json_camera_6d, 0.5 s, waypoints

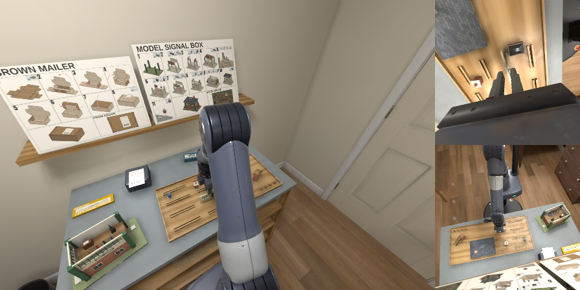R -45 223 801, 0 79 61, 47 54 -70, 16. Base. Camera 755, 0 -79 -62
{"arm": {"position": [-0.045, 0.223, 0.801], "rotation": [0.882, -0.293, 0.370, 0.472, 0.539, -0.697], "gripper": 0.016}, "base": [0.000, 0.000, 0.000]}

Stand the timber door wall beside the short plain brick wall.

{"arm": {"position": [-0.046, 0.246, 0.818], "rotation": [0.886, -0.285, 0.366, 0.464, 0.550, -0.694], "gripper": 0.016}, "base": [0.000, 0.000, 0.000]}
